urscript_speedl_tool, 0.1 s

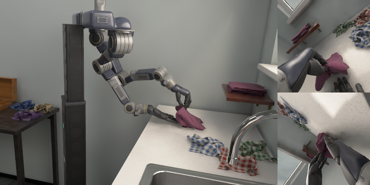R 201 419 1325, 79 -60 -9, 60 80 -7, 30, tips 55 103 75, 27 144 97, 4 153 102, -18 145 98, -40 123 85. L 281 424 1329, 21 98 -4, -96 21 19, 0, tips 16 -37 125, 21 -52 126, 9 -52 126, -13 -47 122, -27 -49 109. Base. Camera 1442, 1 25 97, 100 -5 0

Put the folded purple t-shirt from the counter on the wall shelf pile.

speedl(in_tool([0.002, 0.011, 0.010, 0.00, 0.00, 0.00]), a=5) # right
rq_move(176) # right
set_thumb([0.000, 0.000, 0.000]) # right
set_index([0.000, 0.000, 0.000]) # right
set_middle([0.000, 0.000, 0.000]) # right
set_ring([0.000, 0.000, 0.000]) # right
set_little([0.000, 0.000, 0.000]) # right
speedl(in_tool([-0.001, 0.010, -0.004, 0.00, 0.00, 0.00]), a=5) # left
rq_move(255) # left
set_thumb([0.000, 0.000, 0.000]) # left
set_index([0.000, 0.000, 0.000]) # left
set_middle([0.000, 0.000, 0.000]) # left
set_ring([0.000, 0.000, 0.000]) # left
set_little([0.000, 0.000, 0.000]) # left
set_base([0.000, 0.000, 0.00])
